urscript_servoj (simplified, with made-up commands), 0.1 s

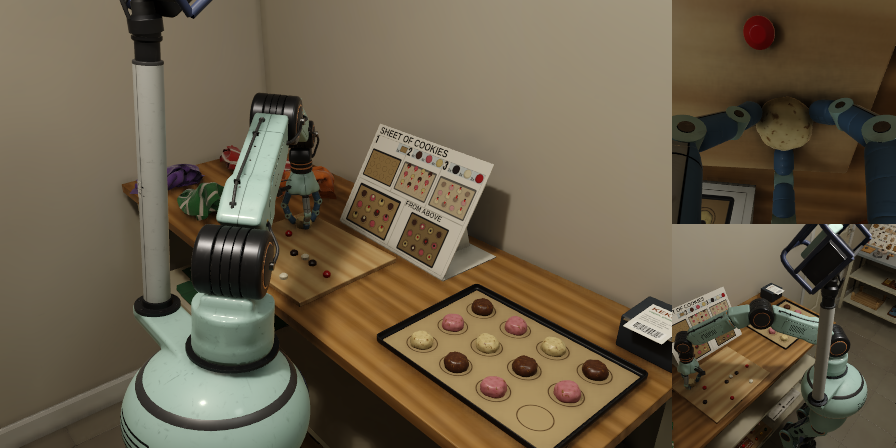R joints -45 57 58 -6 61 -18, 449 469 31, -1 0 -100, 41 91 -1, 43, tips 0 -29 147, 27 16 147, -25 14 147. Torso joints 289. Base. Camera -448 -835 797, 55 71 -44, 78 -62 -2
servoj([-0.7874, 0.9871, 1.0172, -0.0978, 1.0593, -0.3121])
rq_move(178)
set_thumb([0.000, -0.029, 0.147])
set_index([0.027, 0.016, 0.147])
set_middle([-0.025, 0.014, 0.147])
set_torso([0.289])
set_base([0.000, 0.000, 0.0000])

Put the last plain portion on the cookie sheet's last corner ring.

rq_move(206)
set_thumb([0.000, -0.024, 0.145])
set_index([0.020, 0.012, 0.144])
set_middle([-0.018, 0.010, 0.144])
